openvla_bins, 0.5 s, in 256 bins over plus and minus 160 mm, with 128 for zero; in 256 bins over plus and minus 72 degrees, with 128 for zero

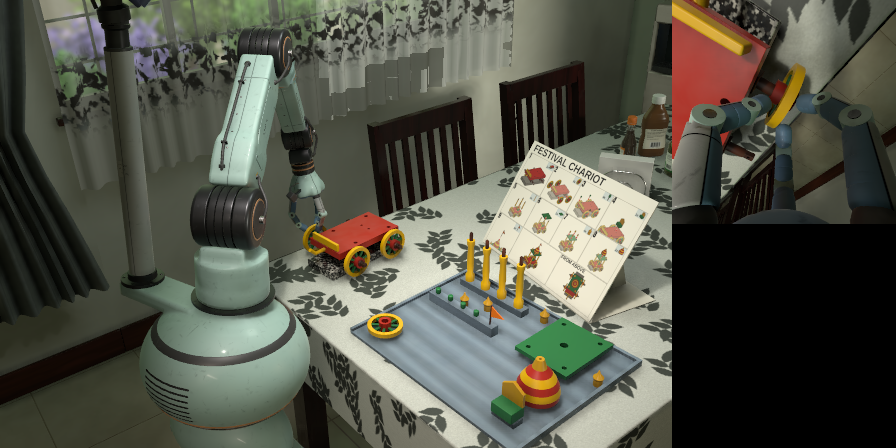R -61 2 1875, 15 92 37, -61 -20 76, 29, tips 0 -22 146, 20 11 147, -20 11 146. Base. Camera 961, -6 -88 -47

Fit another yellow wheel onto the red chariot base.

128 126 126 118 131 122 51 128 128 128 127 128 128 128 128 128 128 128 128
